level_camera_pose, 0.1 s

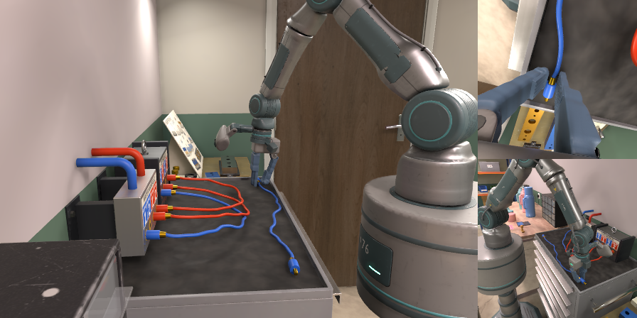R 55 362 1148, -10 99 -2, -98 -10 -19, 17. Camera 1336, 0 24 97, 100 0 0
R514590537490599498402490481017

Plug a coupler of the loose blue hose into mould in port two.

R512586536490599498403490477010
